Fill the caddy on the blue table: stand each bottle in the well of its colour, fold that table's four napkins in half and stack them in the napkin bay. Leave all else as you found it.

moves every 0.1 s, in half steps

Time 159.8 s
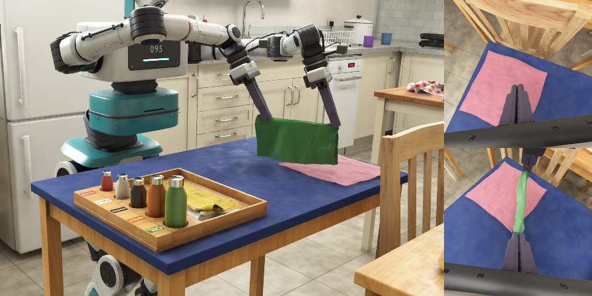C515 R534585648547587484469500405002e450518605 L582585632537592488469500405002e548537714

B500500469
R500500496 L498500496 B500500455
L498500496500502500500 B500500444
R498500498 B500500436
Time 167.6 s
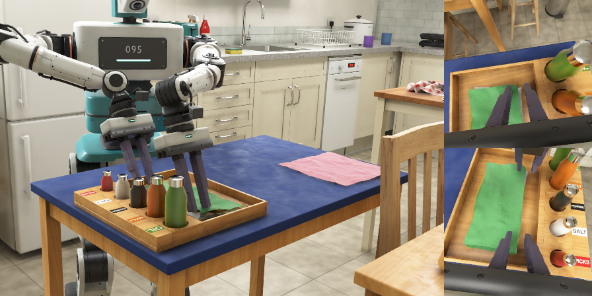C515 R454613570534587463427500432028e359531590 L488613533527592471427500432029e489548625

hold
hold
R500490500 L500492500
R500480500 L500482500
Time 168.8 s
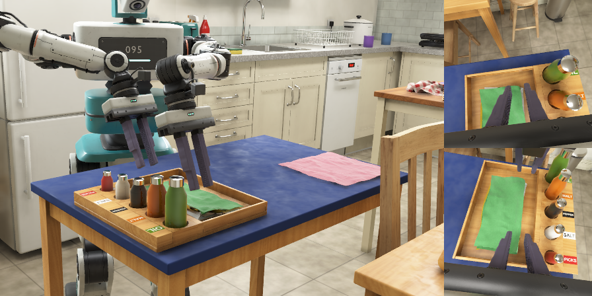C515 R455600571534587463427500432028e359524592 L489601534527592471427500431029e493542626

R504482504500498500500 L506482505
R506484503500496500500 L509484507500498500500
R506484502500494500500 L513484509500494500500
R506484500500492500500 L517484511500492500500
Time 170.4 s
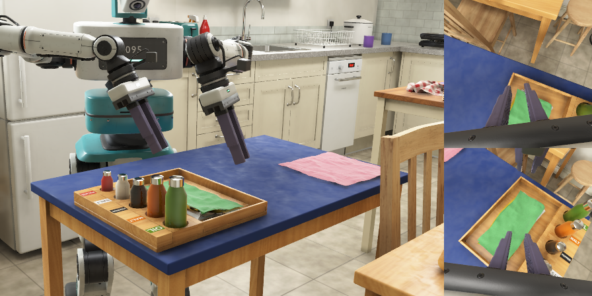C515 R464588564548587487473500404028e359528591 L513589551537592489474500403029e509537630

R524496478500468500500 L533496533500468502500
R524496476500468500500 L533496535500468502500e521492506
R526496478498468500500 L531498536502468500500
R526498480498468498500 L529496534502468500500
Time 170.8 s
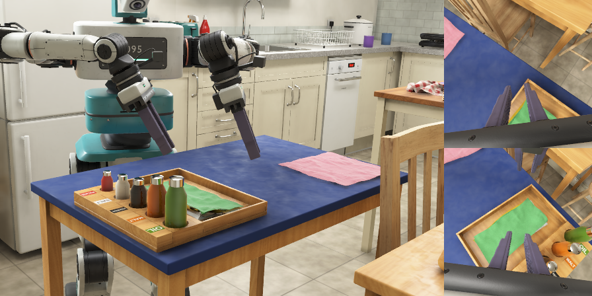C515 R469587559549587499498500400028e367532590 L520588558538592499498499400029e513536631

R528498480500470498500 L525500532502470500500
R528500480500472500500 L525500530500472500500
R527500482498474500500 L520500528500474502500
R525500484498478500500 L516500525500478502500
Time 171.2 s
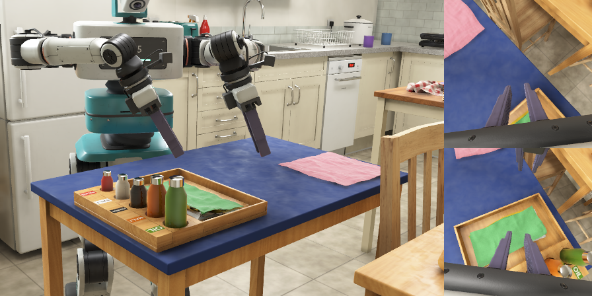C515 R476587555549587510520501402028e381535591 L525588565537593507520500402029e516536633

R513500489498488500500 L509500515500488500500
R506500498500496500500
hold
hold
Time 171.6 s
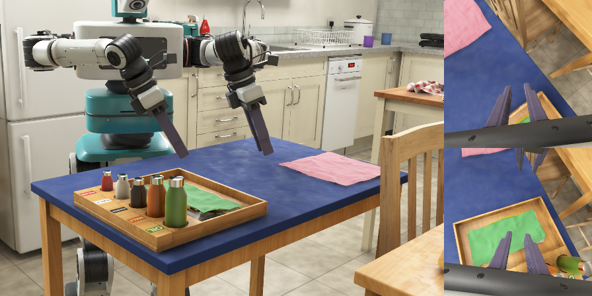C515 R478587554548587513526501403028e386536592 L527588567536593509525500403029e518537634

hold
B494500493
B483500481
R496496500 L496496500 B470501468
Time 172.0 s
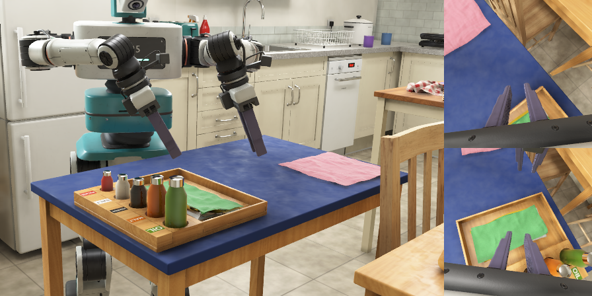C515 R471588556548587512522501402028e383536596 L520588567537593508521500402029e515537634

B459502456
R498498500 L498498500 B450502445
R498500500 B444503438
L496498500 B439504433
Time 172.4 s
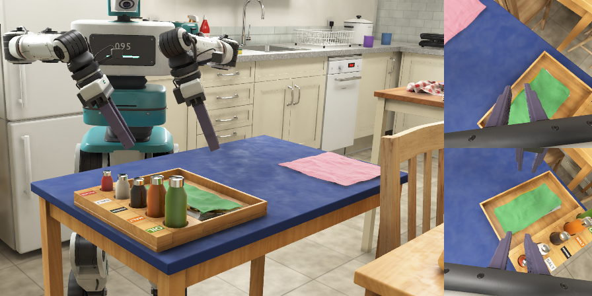C515 R440587572550587503504501400028e362536623 L491588574538593502504500400029e499537640

R500498502 B437504430
L500500500 B437504429
B439504432
B444504438
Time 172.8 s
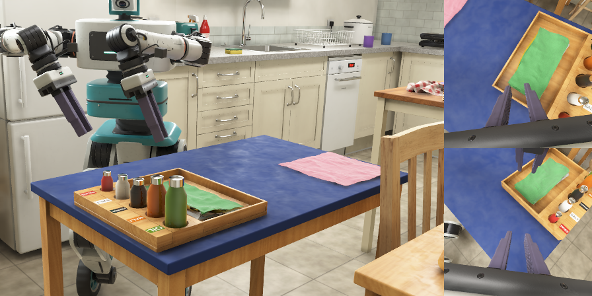C515 R408587598549587492483500401028e342536665 L458588590537593493483500401029e479537652

B451503446
B460502455
L502502498 B471501467
R502502498 B482500480
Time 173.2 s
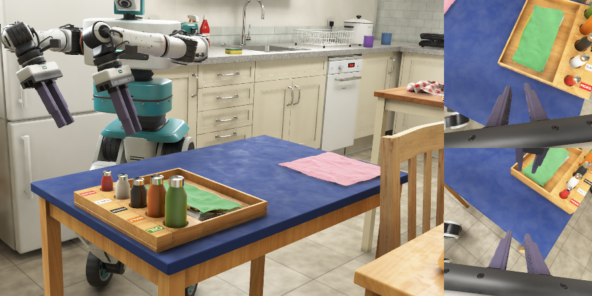C515 R392587616548587486471500404028e334536694 L441587602536593489471500404029e468537662

L504502498
R504502498 L504502500 B500500505
B501500515
B500500524
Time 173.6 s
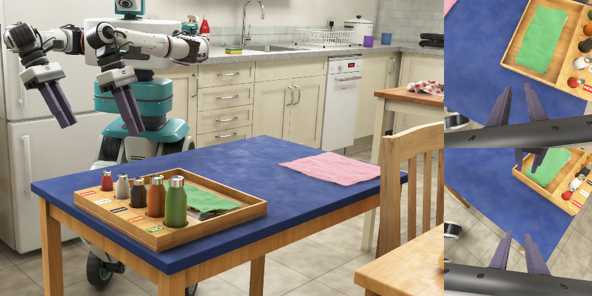C515 R395587616548587487472501404028e336536695 L444588602536593489472500404029e470537664

L502498500500498500500 B500500532
R502500500 L502500500 B500500541
B499500549
B499500556
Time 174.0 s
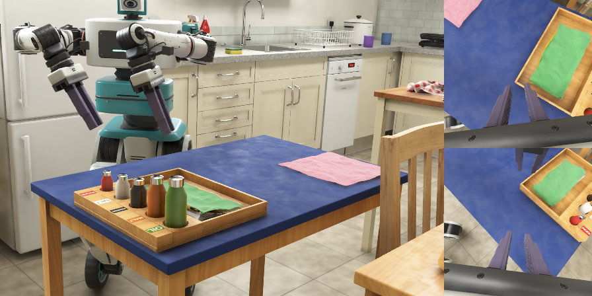C515 R414587614549587493484501401028e346536686 L464588607537593494485500401029e482537671

L502500500 B500500563
L502500500 B500500568
R502502500 B500500573
B500500576
